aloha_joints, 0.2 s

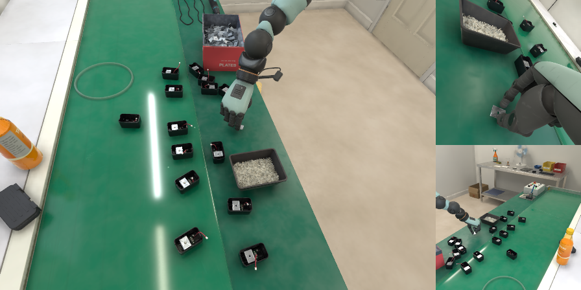R joints 18 -22 81 -20 -25 -17, 260 18 765, 0 0 -100, 97 23 0, 2, tips 15 33 125, 21 57 125, 5 43 74, -11 40 66, -27 38 59. Torso joints 485. Base. Camera 700 256 1331, -48 -33 -81, -63 78 5
[0.320, -0.377, 1.413, -0.354, -0.438, -0.303, 0.02, 0.015, 0.033, 0.125, 0.021, 0.057, 0.125, 0.005, 0.043, 0.074, -0.011, 0.040, 0.066, -0.027, 0.038, 0.059, 0.485, 0.000, 0.000, 0.000]

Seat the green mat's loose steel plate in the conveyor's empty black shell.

[0.327, -0.383, 1.416, -0.357, -0.434, -0.307, 0.01, 0.015, 0.036, 0.125, 0.021, 0.058, 0.126, 0.005, 0.044, 0.074, -0.011, 0.040, 0.066, -0.027, 0.038, 0.059, 0.485, 0.000, 0.000, 0.000]
